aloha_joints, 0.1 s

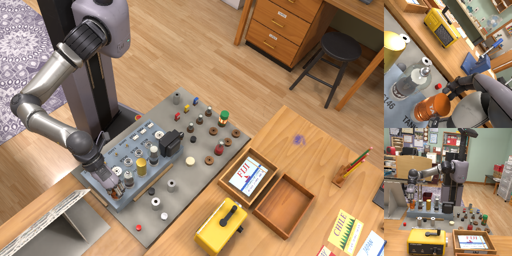R joints 144 119 52 107 -114 -69 9, 394 -488 137, 2 0 -100, 97 -26 2, 41, tips 12 13 105, 20 68 105, 4 66 105, -8 35 50. Torso joints 685. Base. Camera 708 -778 1089, -17 54 -82, 89 44 11
[2.507, 2.070, 0.906, 1.864, -1.998, -1.211, 0.151, 0.51, 0.012, 0.013, 0.105, 0.020, 0.068, 0.105, 0.004, 0.066, 0.105, -0.008, 0.035, 0.050, 0.685, 0.000, 0.000, 0.000]

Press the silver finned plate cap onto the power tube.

[2.533, 1.970, 0.876, 1.841, -2.005, -1.223, 0.273, 0.47, 0.012, 0.014, 0.104, 0.020, 0.064, 0.105, 0.005, 0.064, 0.105, -0.008, 0.034, 0.054, 0.685, 0.000, 0.000, 0.000]
